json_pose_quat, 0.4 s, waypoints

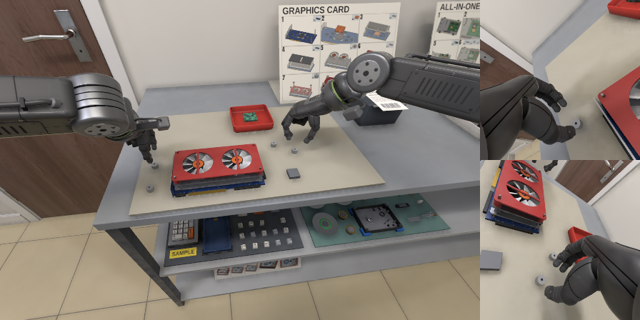R 524 -213 55, 0 0 -100, 56 83 0, 30, tips 13 18 104, 20 60 105, 5 60 105, -8 34 56, -18 33 50. L 516 146 56, 0 0 -100, -99 -10 0, 30, tips 12 -18 105, 20 -60 105, 5 -61 105, -9 -34 55, -18 -33 50. Base. Camera 134 -12 386, 70 -10 -71, -14 -99 0
{"right": {"position": [0.524, -0.213, 0.055], "rotation": [0.001, -0.295, -0.955, 0.000], "gripper": 0.030, "thumb": [0.013, 0.018, 0.104], "index": [0.020, 0.060, 0.105], "middle": [0.005, 0.060, 0.105], "ring": [-0.008, 0.034, 0.056], "little": [-0.018, 0.033, 0.050]}, "left": {"position": [0.516, 0.146, 0.056], "rotation": [0.001, 0.742, -0.670, -0.001], "gripper": 0.030, "thumb": [0.012, -0.018, 0.105], "index": [0.020, -0.060, 0.105], "middle": [0.005, -0.061, 0.105], "ring": [-0.009, -0.034, 0.055], "little": [-0.018, -0.033, 0.050]}, "base": [0.000, 0.000, 0.000]}

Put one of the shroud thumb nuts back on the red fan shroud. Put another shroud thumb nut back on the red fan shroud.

{"right": {"position": [0.519, -0.210, 0.023], "thumb": [0.013, 0.019, 0.104], "index": [0.020, 0.059, 0.105], "middle": [0.005, 0.059, 0.105], "little": [-0.018, 0.032, 0.050]}, "left": {"position": [0.513, 0.147, 0.023], "thumb": [0.012, -0.020, 0.105], "middle": [0.005, -0.059, 0.105], "little": [-0.017, -0.033, 0.050]}}
